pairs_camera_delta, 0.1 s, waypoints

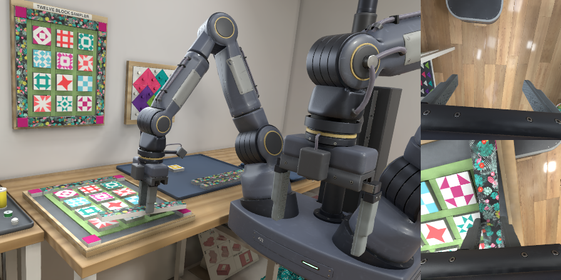R -169 173 867, -13 98 16, 62 20 -76, 31. L 145 120 457, -9 98 20, 70 20 -69, 110. Base. Camera 421, 9 -98 -19

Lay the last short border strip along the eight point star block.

R: position x=-2 y=+11 z=-24 rotation rx=+0.7 ry=-6.8 rz=-1.2 grip=-7 | L: position x=+0 y=+0 z=+0 | base forward=+0 left=+0 turn_left=+0.0
